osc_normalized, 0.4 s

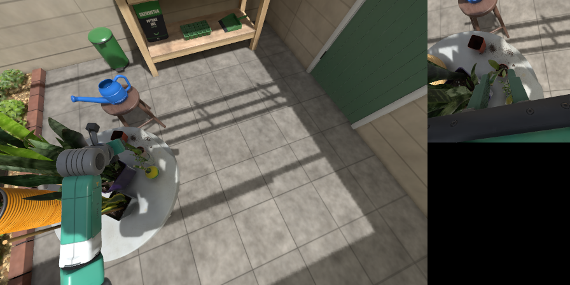R 435 405 826, 50 28 -82, 48 -88 0, 31. Camera 256 3 1371, 36 2 -93, 5 -100 0

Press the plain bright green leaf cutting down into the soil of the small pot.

[0.010, 0.005, -0.055, 0.000, 0.000, 0.000, 0.43]
